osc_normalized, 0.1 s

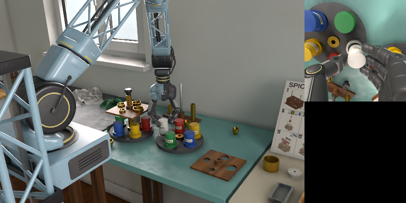R 681 68 103, -1 1 -100, -56 83 2, 38, tips 0 -29 176, 30 23 177, 0 33 179, -30 23 177. Camera -401 -733 713, 73 58 -36, 61 -79 -5

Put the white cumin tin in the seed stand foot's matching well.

[0.000, 0.000, 0.000, 0.000, 0.000, 0.000, 0.70, 0.000, 0.007, -0.003, 0.000, 0.000, 0.000, 0.000, 0.000, 0.000, 0.000, 0.000, 0.000]
